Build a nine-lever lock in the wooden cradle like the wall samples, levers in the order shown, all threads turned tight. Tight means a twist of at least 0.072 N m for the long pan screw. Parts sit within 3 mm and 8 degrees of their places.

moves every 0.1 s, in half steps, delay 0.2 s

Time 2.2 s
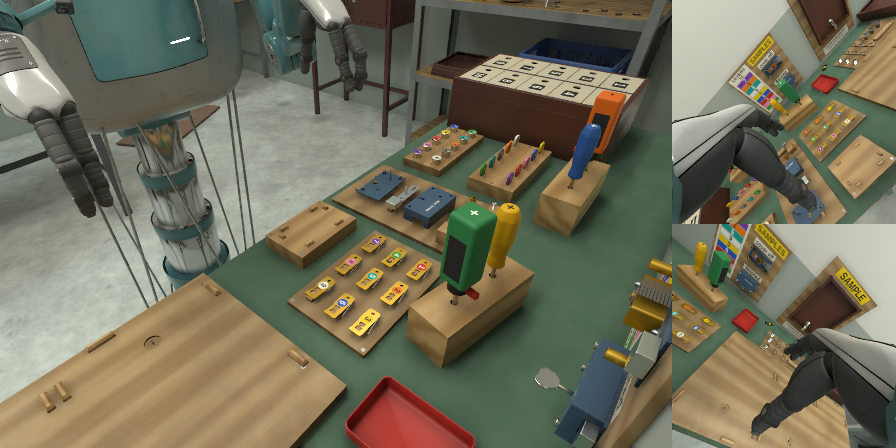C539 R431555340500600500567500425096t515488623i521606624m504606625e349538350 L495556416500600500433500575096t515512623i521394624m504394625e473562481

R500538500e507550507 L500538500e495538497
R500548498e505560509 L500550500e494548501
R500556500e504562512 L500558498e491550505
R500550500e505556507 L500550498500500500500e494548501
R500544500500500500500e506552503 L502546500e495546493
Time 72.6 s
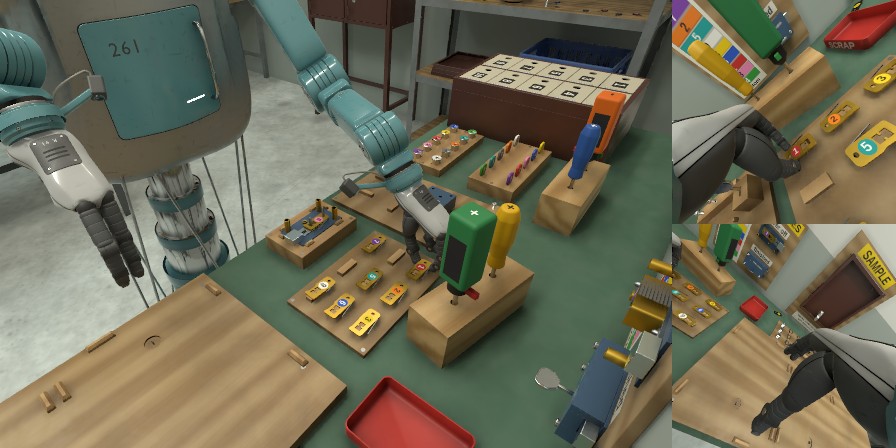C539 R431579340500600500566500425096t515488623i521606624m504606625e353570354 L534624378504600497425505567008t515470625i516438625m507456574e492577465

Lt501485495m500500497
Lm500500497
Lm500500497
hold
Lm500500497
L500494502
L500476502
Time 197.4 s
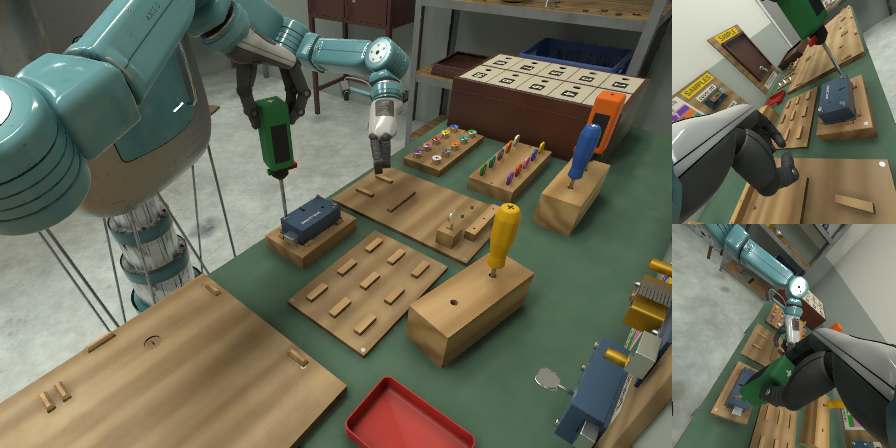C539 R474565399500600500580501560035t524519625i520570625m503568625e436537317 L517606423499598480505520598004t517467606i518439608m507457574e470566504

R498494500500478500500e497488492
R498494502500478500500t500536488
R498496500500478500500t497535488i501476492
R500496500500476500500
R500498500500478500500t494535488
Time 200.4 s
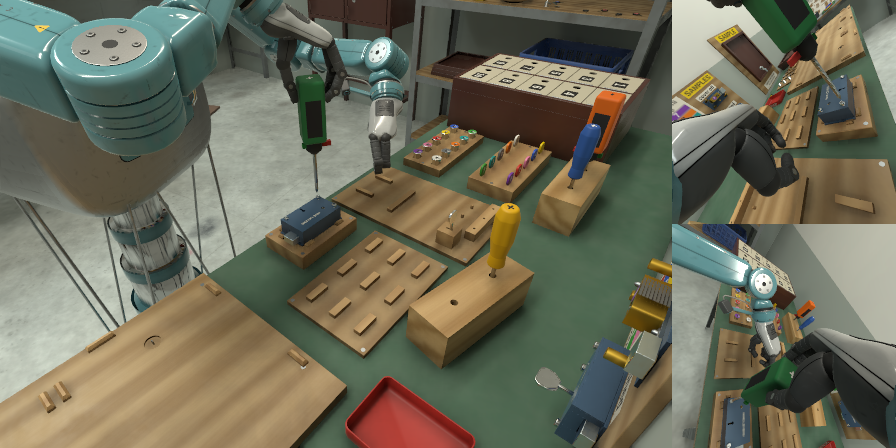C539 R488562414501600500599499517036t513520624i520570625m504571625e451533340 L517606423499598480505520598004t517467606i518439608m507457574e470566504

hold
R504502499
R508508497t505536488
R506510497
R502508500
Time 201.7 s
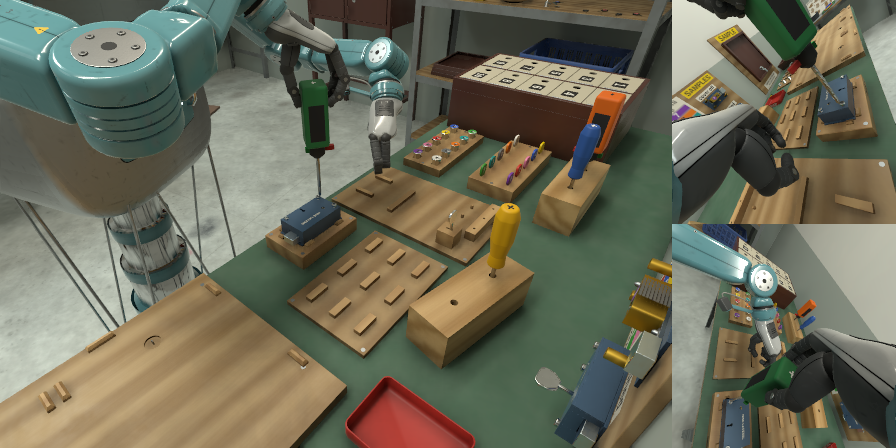C539 R489564414501600500598499518036t514520625i520570625m504571625e451533340 L517606423499598480505520598004t517467606i518439608m507457574e470567504

hold
R500496500
hold
hold
R498502500
R494508501
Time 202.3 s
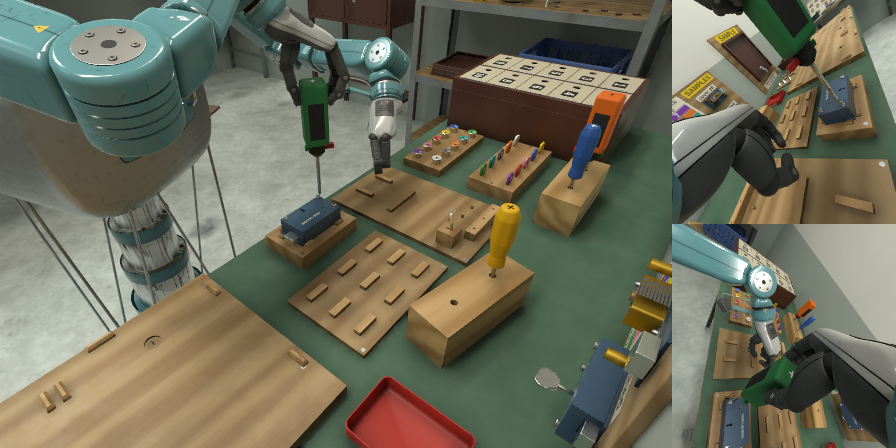C539 R489563414501600500598499518036t514520625i520570625m504571625e451533340 L517606423499598480505520598004t517467606i518439608m507457574e470567504

hold
hold
hold
R500496498
R500492498
R500492500
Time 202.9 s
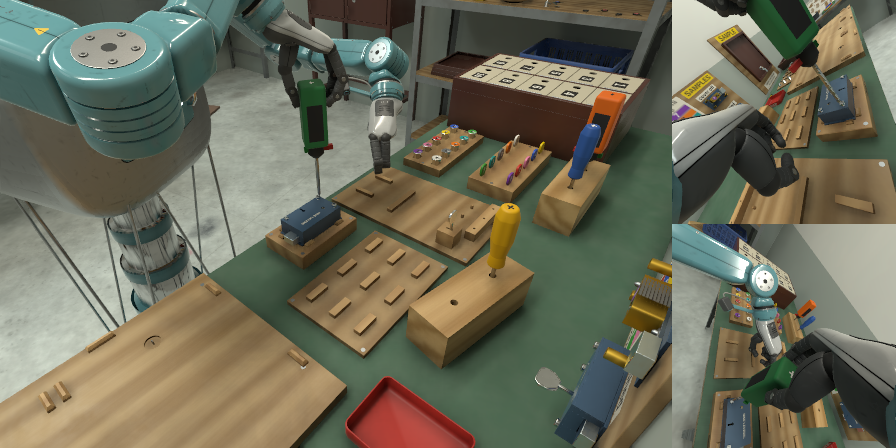C539 R488564414501600500598499518036t514520625i520570625m504571625e451533340 L517606423499598480505520598004t517467606i518439608m507457574e470567504

hold
hold
hold
R500502500t505536488
R498508500
hold
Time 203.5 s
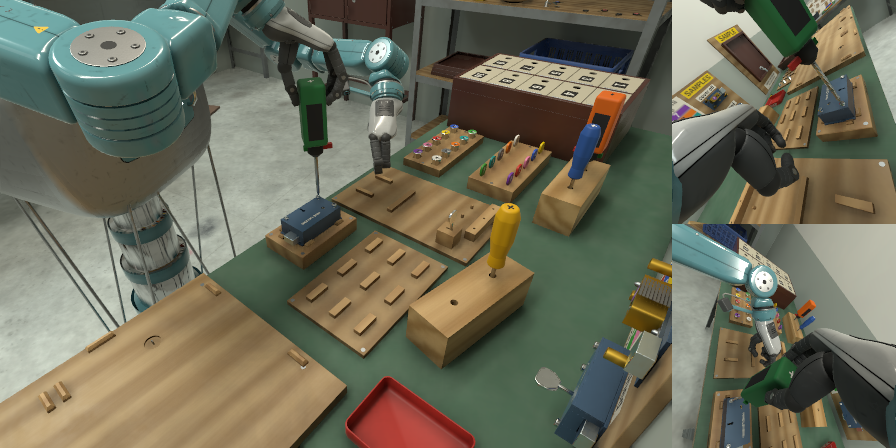C539 R488563414501600500598499518036t514520625i520570625m504571625e451533340 L517606423499598480505520598004t517467606i518439608m507457574e470567504

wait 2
R500502500
R500504500
R500508498
R500510498
hold
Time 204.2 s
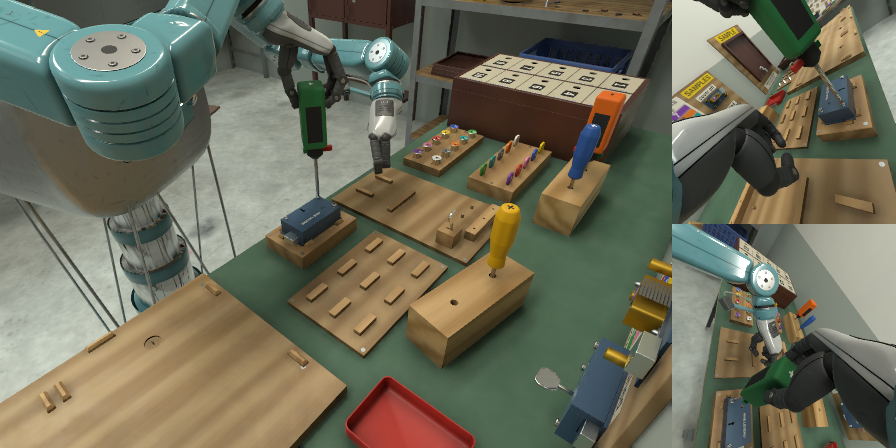C539 R488565414501600500598499518036t516519625i520570625m504570625e451534339 L517606423499598480505520598004t517467606i518439608m507457574e470567504

R500512500
hold
hold
hold
R500512498
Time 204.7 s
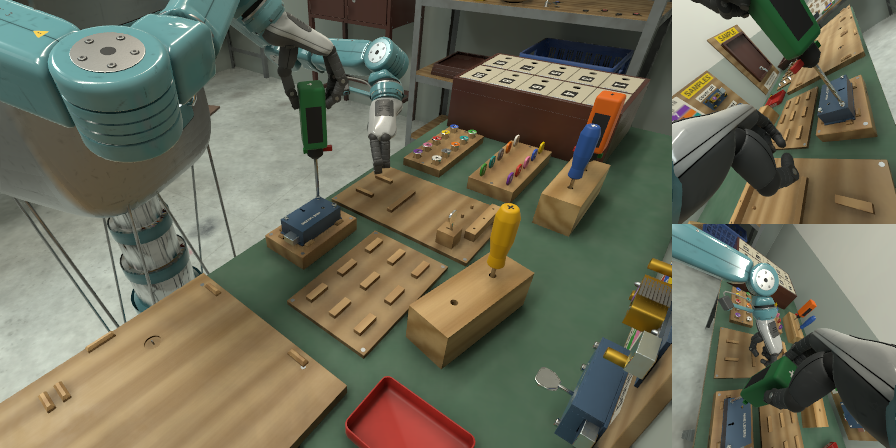C539 R488565414501600500598499518036t516519625i520570625m504570625e451534339 L517606423499598480505520598004t517467606i518439608m507457574e470567504

Rt502536488m500487495
hold
hold
hold
hold
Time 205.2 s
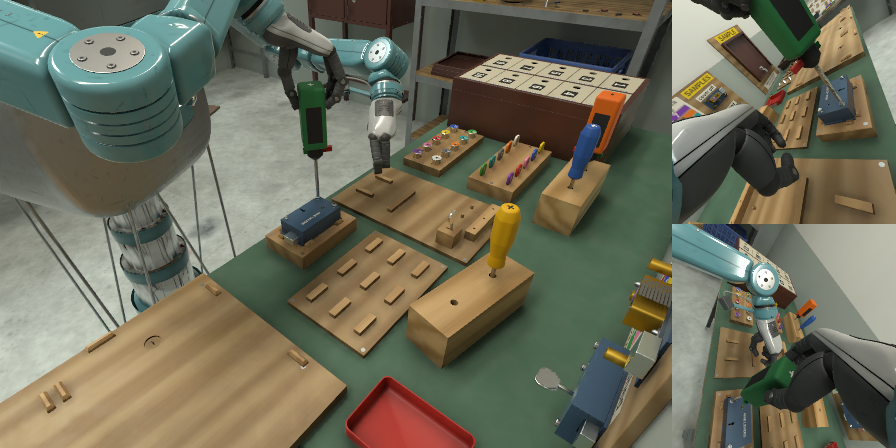C539 R488565414501600500598499518036t516519625i520570625m504570625e451534339 L517606423499598480505520598004t517467606i518439608m507457574e470567504

hold
hold
hold
hold
hold
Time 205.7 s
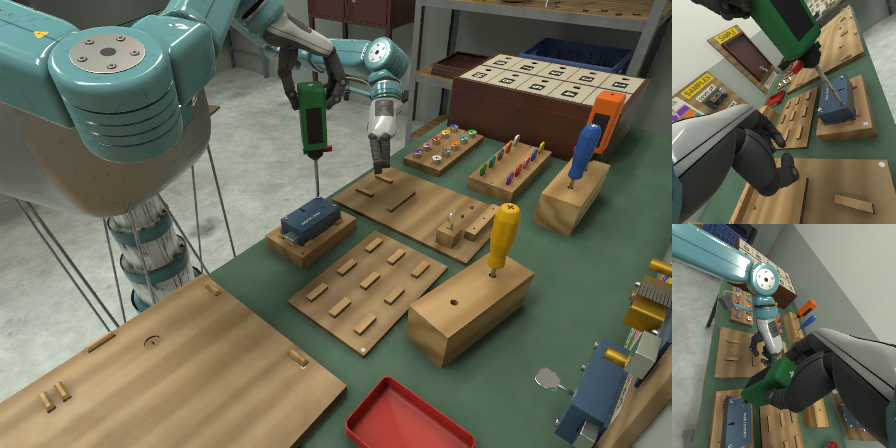C539 R488565414501600500598499518036t515519625i520570625m504570625e451534339 L517606423499598480505520598004t517467606i518439608m507457574e470567504

hold
hold
hold
hold
hold
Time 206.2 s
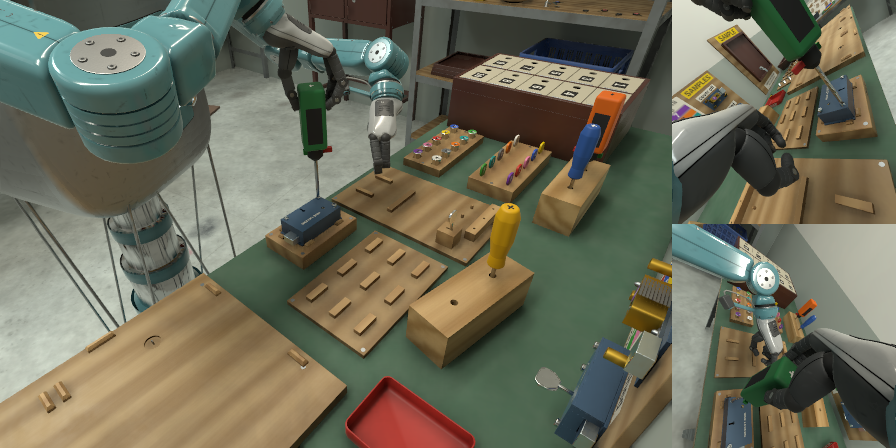C539 R488565414501600500598499518036t515519625i520570625m504570625e451534339 L517606423499598480505520598004t517467606i518439608m507457574e470567504

hold
hold
hold
hold
hold
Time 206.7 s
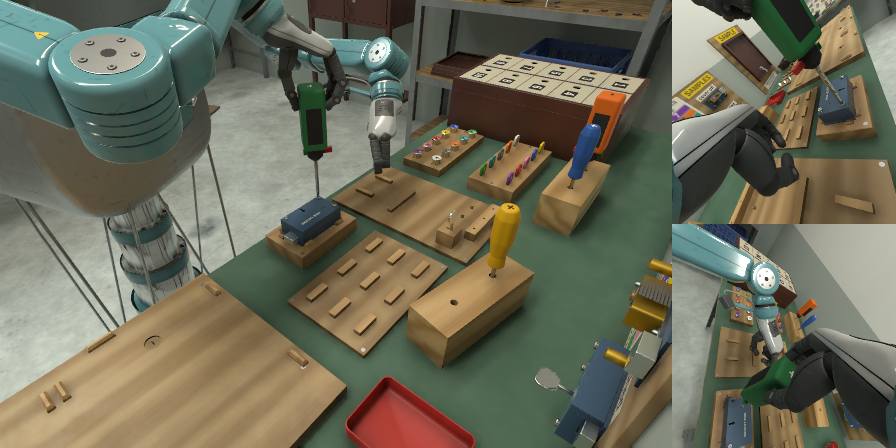C539 R488566414501600500598499518036t515519625i520570625m504570625e451534339 L517606423499598480505520598004t517467606i518439608m507457574e470567504

hold
Rt501536488
hold
hold
hold
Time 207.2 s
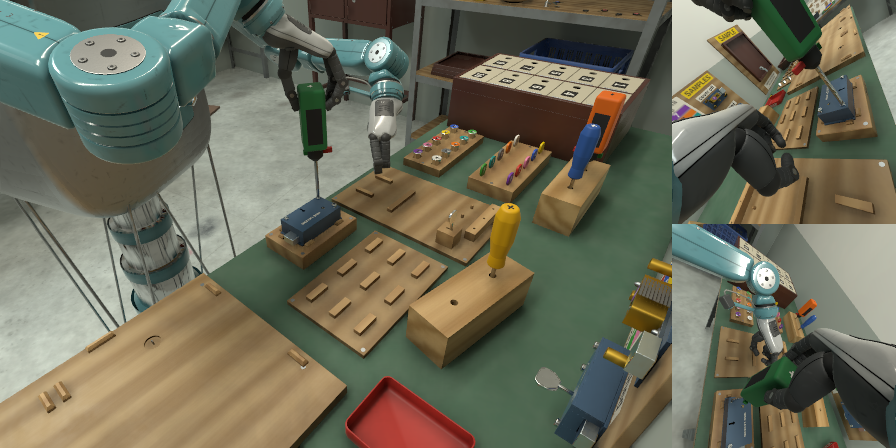C539 R488566414501600500598499518036t515519625i520570625m504570625e451534339 L517606423499598480505520598004t517467606i518439608m507457574e470567504

hold
hold
R500508500
hold
hold
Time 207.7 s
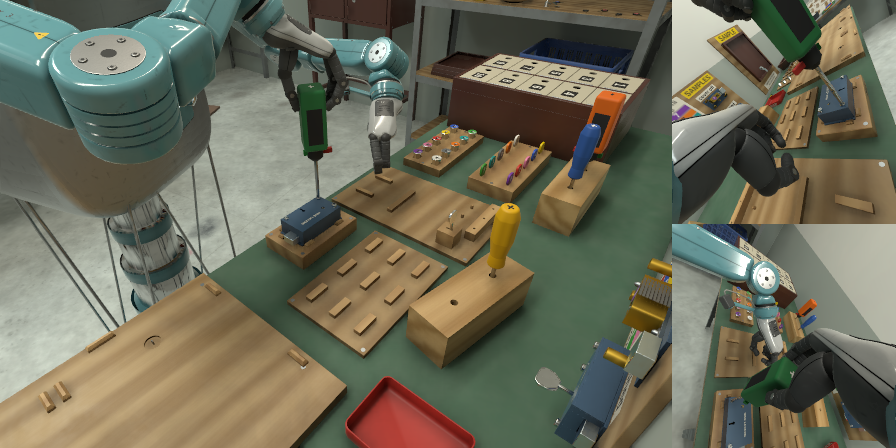C539 R488566414501600500598499518036t514520624i520570625m504571625e451534339 L517606423499598480505520598004t517467606i518439608m507457574e470567504

hold
hold
hold
R500508500t504536488
hold
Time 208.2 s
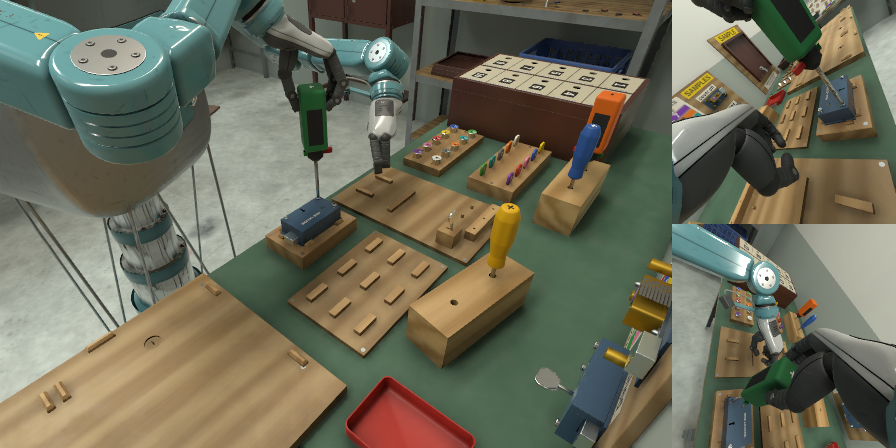C539 R488566414501600500598499518036t514520624i520570625m504571625e451535339 L517606423499598480505520598004t517467606i518439608m507457574e470567504

hold
R500508498
Rt509536488
hold
Rt516537488i499481493
